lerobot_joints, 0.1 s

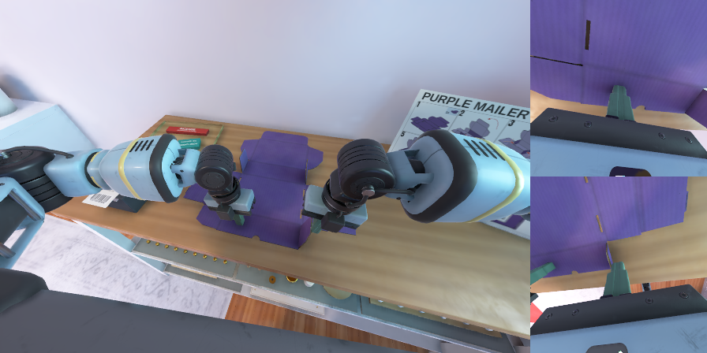R joints 117 35 -92 121 -94 81 -88, 412 -86 74, 2 12 -99, -10 -99 -13, 0. L joints 108 38 -91 115 81 -79 71, 436 113 15, -1 -13 -99, -10 -99 14, 0. Torso joints 372. Base. Head 8 48. Camera 203 10 472, 66 9 -74, 13 -99 0
{"right_j1.pos": 117.1, "right_j2.pos": 34.6, "right_j3.pos": -91.6, "right_j4.pos": 121.0, "right_j5.pos": -93.6, "right_j6.pos": 81.3, "right_j7.pos": -87.6, "right_grip.pos": 0, "left_j1.pos": 107.6, "left_j2.pos": 38.2, "left_j3.pos": -90.7, "left_j4.pos": 115.3, "left_j5.pos": 80.5, "left_j6.pos": -79.3, "left_j7.pos": 71.3, "left_grip.pos": 0, "t1.pos": 372.3, "forward.pos": 0.0, "left.pos": 0.0, "turn_left.pos": 0.0, "pan.pos": 7.5, "tilt.pos": 48.1}

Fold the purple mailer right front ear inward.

{"right_j1.pos": 112.8, "right_j2.pos": 33.9, "right_j3.pos": -89.6, "right_j4.pos": 120.2, "right_j5.pos": -97.1, "right_j6.pos": 73.5, "right_j7.pos": -87.6, "right_grip.pos": 0, "left_j1.pos": 107.3, "left_j2.pos": 38.1, "left_j3.pos": -90.7, "left_j4.pos": 115.1, "left_j5.pos": 80.5, "left_j6.pos": -78.9, "left_j7.pos": 71.2, "left_grip.pos": 0, "t1.pos": 372.0, "forward.pos": 0.1, "left.pos": 0.0, "turn_left.pos": 0.0, "pan.pos": 7.6, "tilt.pos": 48.1}
